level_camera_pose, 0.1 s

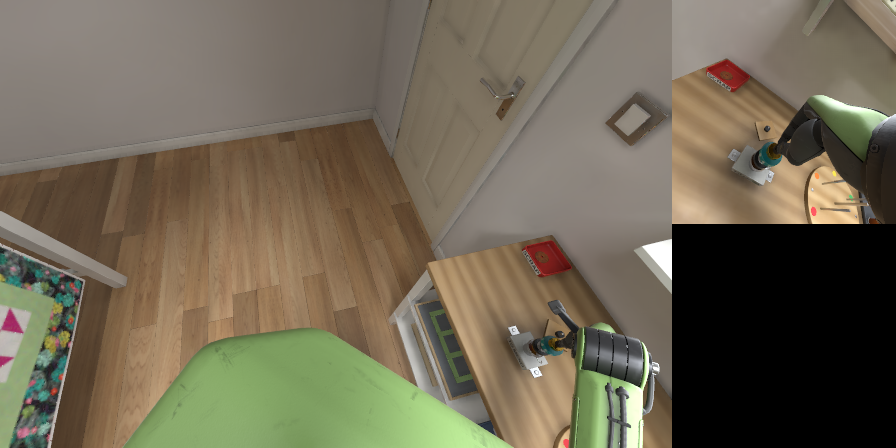R 495 636 81, 0 100 0, 97 0 26, 0, tips 15 44 121, 17 54 125, 6 44 63, -10 43 56. Base. Camera 789, 0 86 51, 100 0 0
R624659270500600500597500526000t500500500i500500500m500500500r500500500 B500500500

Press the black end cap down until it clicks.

Rt501494501i499500498m500499507r500498506
